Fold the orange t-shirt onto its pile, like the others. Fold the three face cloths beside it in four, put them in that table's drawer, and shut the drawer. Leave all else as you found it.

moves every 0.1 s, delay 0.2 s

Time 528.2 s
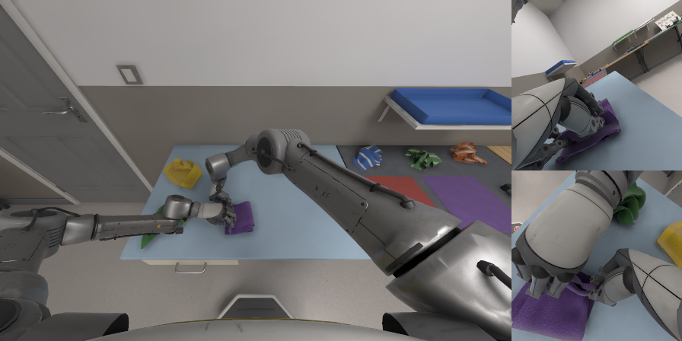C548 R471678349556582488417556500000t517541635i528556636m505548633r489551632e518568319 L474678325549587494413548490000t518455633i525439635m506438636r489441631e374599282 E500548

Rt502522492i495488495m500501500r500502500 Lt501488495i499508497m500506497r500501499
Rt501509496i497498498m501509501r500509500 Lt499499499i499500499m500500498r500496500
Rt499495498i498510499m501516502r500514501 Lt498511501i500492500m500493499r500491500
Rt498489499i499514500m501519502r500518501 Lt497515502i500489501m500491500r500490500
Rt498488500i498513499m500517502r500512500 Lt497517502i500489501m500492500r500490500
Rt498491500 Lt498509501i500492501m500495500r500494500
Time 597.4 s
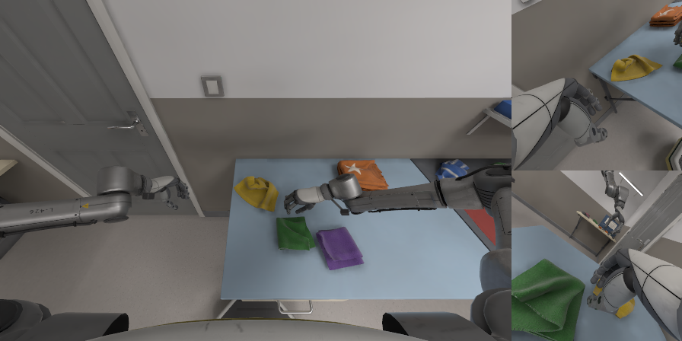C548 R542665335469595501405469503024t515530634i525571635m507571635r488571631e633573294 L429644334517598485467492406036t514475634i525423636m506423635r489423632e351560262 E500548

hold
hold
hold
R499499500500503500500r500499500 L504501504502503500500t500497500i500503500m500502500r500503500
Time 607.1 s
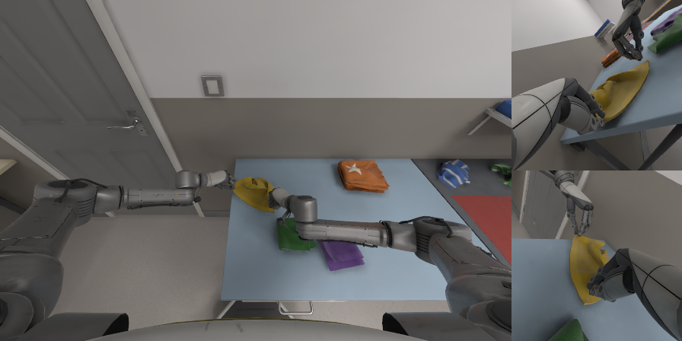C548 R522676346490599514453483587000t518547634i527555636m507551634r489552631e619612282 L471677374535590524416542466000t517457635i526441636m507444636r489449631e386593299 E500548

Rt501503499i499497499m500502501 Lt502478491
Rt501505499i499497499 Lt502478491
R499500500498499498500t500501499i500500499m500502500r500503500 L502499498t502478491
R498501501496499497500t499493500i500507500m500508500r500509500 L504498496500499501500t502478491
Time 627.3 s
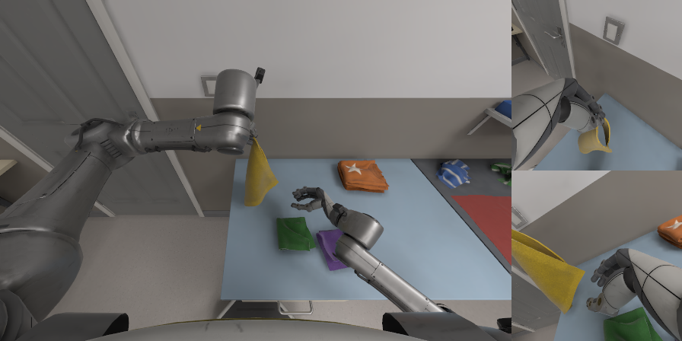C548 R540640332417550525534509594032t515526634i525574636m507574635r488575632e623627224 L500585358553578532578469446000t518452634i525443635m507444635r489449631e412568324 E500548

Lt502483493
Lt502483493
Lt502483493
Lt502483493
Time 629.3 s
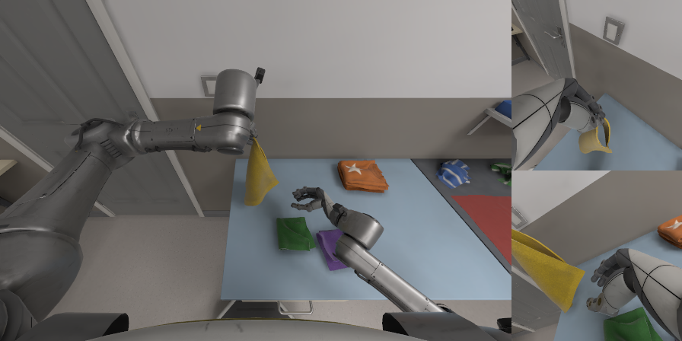C548 R540640332417550525534509594032t515526634i525574636m507574635r488575632e623627224 L500585358553578532578469446000t518452634i525443635m507444635r489449631e412568324 E500548

Lt502483493
Lt502483493
Lt502483493
Lt502483493
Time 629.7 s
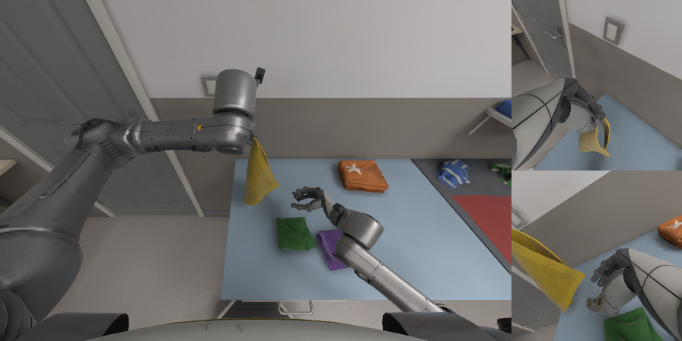C548 R540640332417550525534509594032t515526634i525574636m507574635r488575632e623627224 L500585358553578532578469446000t518452634i525443635m507444635r489449631e412568324 E500548

Lt502483493
Lt502483493
Lt502483493
Lt502483493
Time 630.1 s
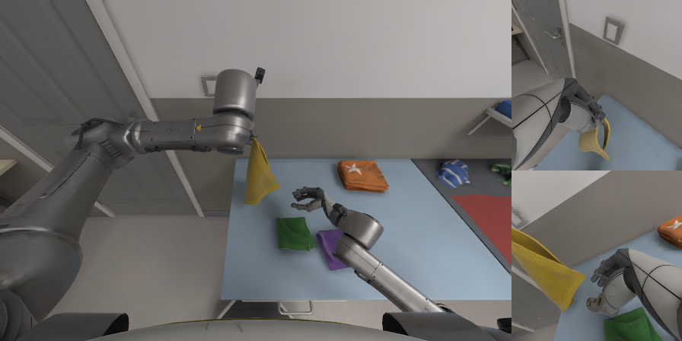C548 R540640332417550525534509594032t515526634i525574636m507574635r488575632e623627224 L500585358553578532578469446000t518452634i525443635m507444635r489449631e412568324 E500548

Lt502483493
Lt502483493
Lt502483493
Lt502483493
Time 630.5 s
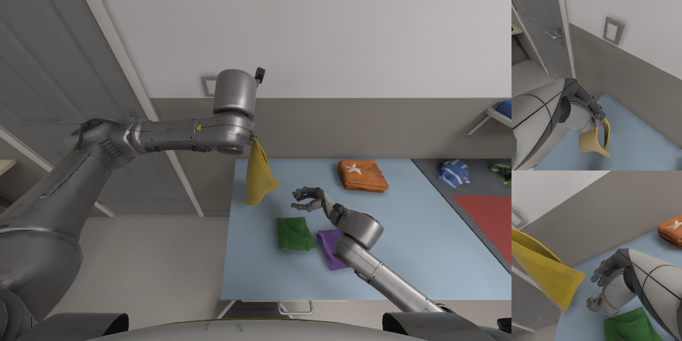C548 R540640332417550525534509594032t515526634i525574636m507574635r488575632e623627224 L500585358553578532578469446000t518452634i525443635m507444635r489449631e412568324 E500548

Lt502483493
Lt502483493
Lt502483493
Lt502483493
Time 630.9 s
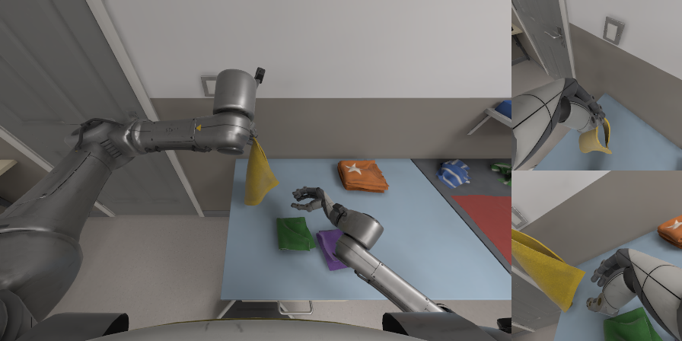C548 R540640332417550525534509594032t515526634i525574636m507574635r488575632e623627224 L500585358553578532578469446000t518452634i525443635m507444635r489449631e412568324 E500548

Lt502483493
R499498500t500502500i500497500m500498500r500497500 Lt502483493
R498495504i500498500m500499500 Lt502483493
R496491509501501500500t500507499i499495499m500498500 Lt502483493
R495488513502501500500t500501500i500499500 Lt502483493
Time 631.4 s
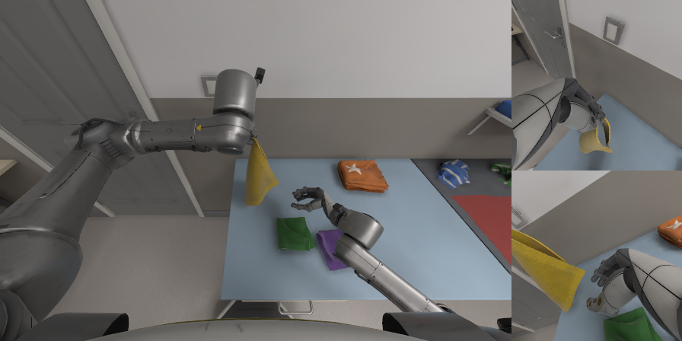C548 R540640333417550525534509594030t515527634i525573636m507574635r488574632e623627225 L500585358553578532578469446000t518452634i525443635m507444635r489449631e412568324 E500548

R494486516502500500500t500503500i500497500 Lt502483493
R493485517502500500500t500498500i500501500 Lt502483493
R492485517502500500500t500499500i500501500 Lt502483493
R491486517502500500500 Lt502483493
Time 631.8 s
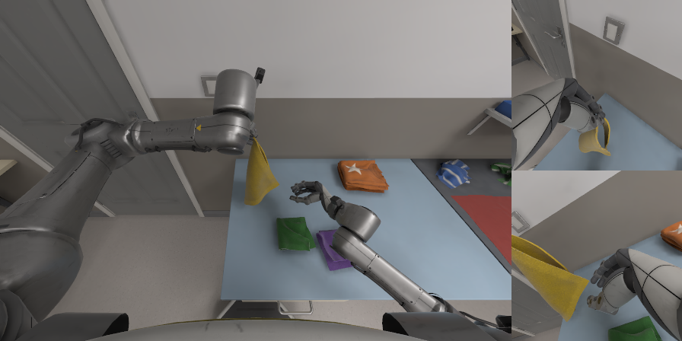C548 R538636338417549527534507594025t515530634i525571635m507572635r488572631e622629231 L500585358553578532578469446000t518452634i525443635m507444635r489449631e412568324 E500548

R491486517502500501500 Lt502483493
R491487516502500501500 Lt502483493
R491487516502501500500 Lt502483493
R490487516502501500500 Lt502483493
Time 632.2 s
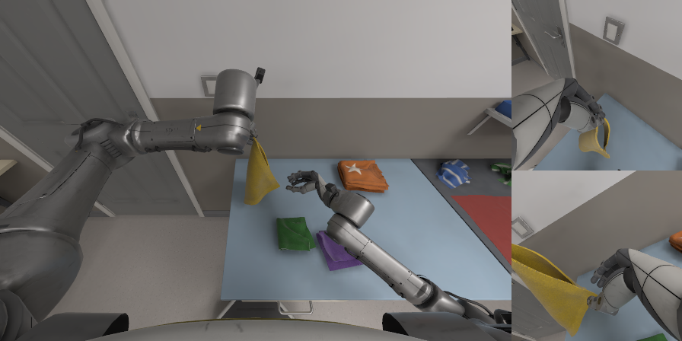C548 R534629347417548528534505594026t515529634i525572635m507572635r488572631e619630242 L500585358553578532578469446000t518452634i525443635m507444635r489449631e412568324 E500548

R489486517502500500500e493500526 Lt502483493
R488486517502500500500e494498527 Lt502483493
R487486517502500500500e491499526 Lt502483493
R487488516 Lt502483493
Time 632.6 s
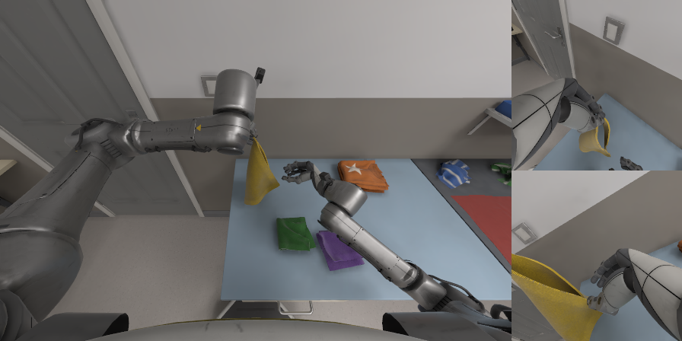C548 R530624354417547529534503594026t515529634i525572635m507572635r488572631e616630252 L500585358553578532578469446000t518452634i525443635m507444635r489449631e412568324 E500548

R486490515502500500500 Lt502483493
R485493513 Lt502483493
R483497510 Lt502483493
R482502508 Lt502483493
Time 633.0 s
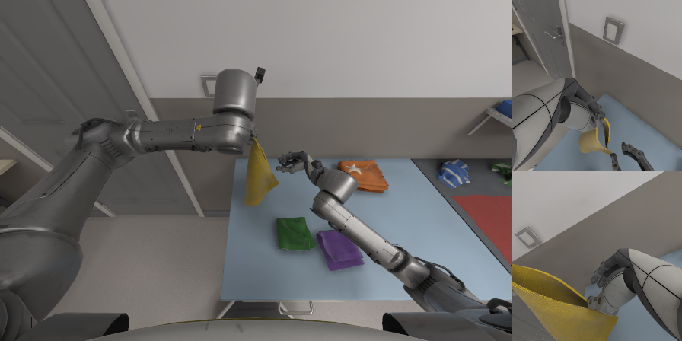C548 R525620361417546530534500594026t515529634i525572635m507572635r488572631e611631260 L500585358553578532578469446000t518452634i525443635m507444635r489449631e412567324 E500548

R481506507 Lt502483493
R480510506 Lt502483493
R481512505 Lt502483493
R484511503 Lt502483493
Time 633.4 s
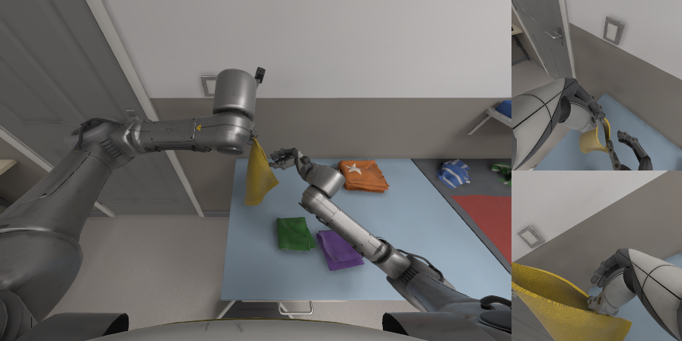C548 R518621365416546530534500594026t515529634i525572635m507572635r488572631e605633264 L500585358553578532578469446000t518452634i525443635m507444635r489449631e412567324 E500548

R488508500 Lt502483493
R494504499 Lt502483493
R498501499 Lt502483493
Rt500501500i500499500r500498500 Lt502483493
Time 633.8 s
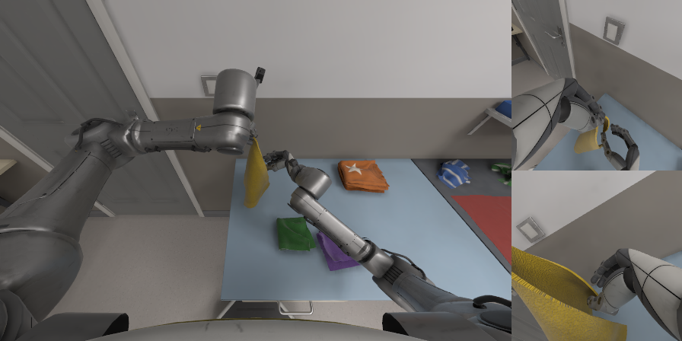C548 R511626367417546530534500594026t515529634i525572635m507572635r488572631e597636264 L500585358553578532578469446000t518452634i525443635m507444635r489449631e412567324 E500548

Rt500506499i500496499m500498499r500495500 Lt502483493
Rt501511498i499494499m500497499r500495500 Lt502483493
Rt500499500i500501500m500500501r500502500 Lt502483493
R501499499t499495501m500501501 Lt502483493
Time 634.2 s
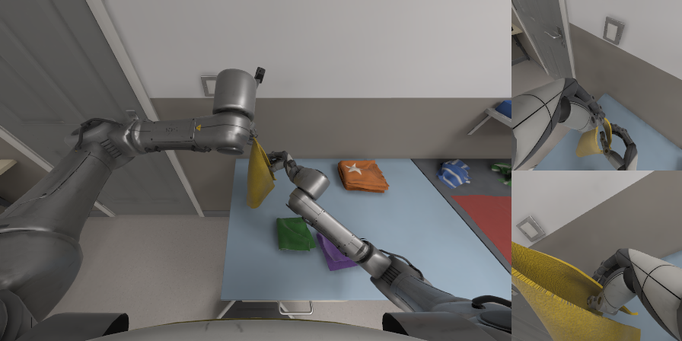C548 R511626367417546531534500594024t515531634i525570635m507572635r488570632e597637264 L500585358553578532578469446000t518452634i525443635m507444635r489449631e412567324 E500548

Re503498503 Lt502483493
Lt502483493
Lt502483493
Lt502483493
